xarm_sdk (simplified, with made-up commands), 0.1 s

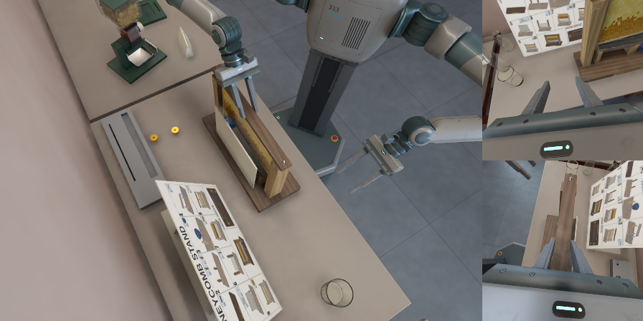R 544 -189 336, 32 44 -84, 81 -59 0, 38. L 599 194 238, 54 -44 -72, -67 -74 -4, 66. Base. Camera 1086 12 1178, -39 -16 -91, -40 91 1
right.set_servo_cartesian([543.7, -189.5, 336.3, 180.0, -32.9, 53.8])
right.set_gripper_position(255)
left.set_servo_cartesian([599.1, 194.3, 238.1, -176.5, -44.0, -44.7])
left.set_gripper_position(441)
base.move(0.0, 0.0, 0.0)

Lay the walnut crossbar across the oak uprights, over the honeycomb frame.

right.set_servo_cartesian([542.7, -188.1, 331.0, 180.0, -32.9, 53.9])
right.set_gripper_position(216)
left.set_servo_cartesian([599.2, 194.1, 238.1, -176.4, -44.0, -44.8])
